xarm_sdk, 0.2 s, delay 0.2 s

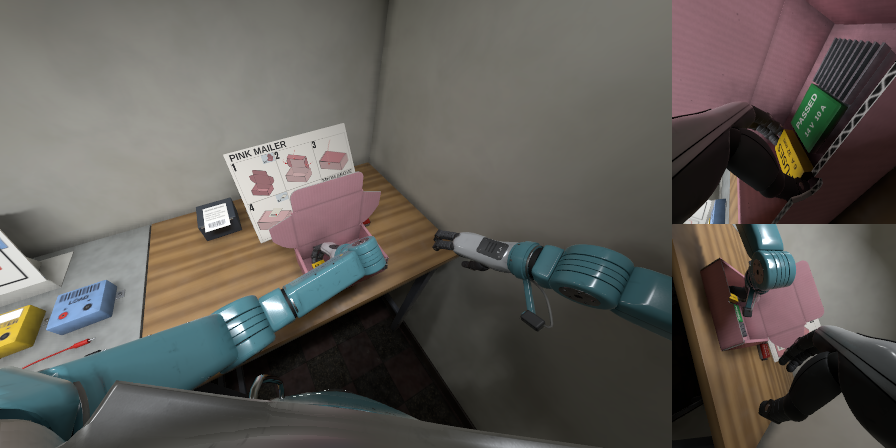R 429 -229 1066, 47 1 -88, 46 85 25, 56, tips 15 11 124, 21 82 125, 4 82 125. L 448 84 905, -21 36 -91, -85 -53 -2, 64, tips 15 -8 125, 21 -87 125, 4 -87 125. Base. Head 6 48. Camera 109 8 1500, 66 7 -74, 11 -99 0
right.set_servo_cartesian([429.0, -228.8, 1066.0, 164.2, 23.7, 145.4])
right.set_gripper_position(494)
right.move_thumb(15.0, 11.3, 124.5)
right.move_index(20.9, 82.2, 125.4)
right.move_middle(4.0, 82.1, 125.3)
left.set_servo_cartesian([448.3, 84.3, 904.7, -179.0, 24.6, -57.8])
left.set_gripper_position(570)
left.move_thumb(14.5, -7.8, 124.8)
left.move_index(20.9, -86.8, 125.5)
left.move_middle(4.3, -87.5, 125.1)
base.move(0.0, 0.0, 0.0)
head.move(6.1, 48.1)

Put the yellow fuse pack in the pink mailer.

right.set_servo_cartesian([428.9, -228.7, 1066.1, 164.2, 23.7, 145.4])
right.set_gripper_position(498)
right.move_thumb(15.1, 11.0, 124.5)
right.move_index(20.9, 82.1, 125.4)
right.move_middle(4.0, 81.2, 125.2)
left.set_servo_cartesian([448.7, 83.7, 898.2, -179.0, 24.3, -58.0])
left.set_gripper_position(600)
left.move_thumb(14.4, -5.7, 124.8)
left.move_index(20.7, -89.0, 125.4)
left.move_middle(4.3, -88.5, 125.2)
head.move(5.9, 48.1)
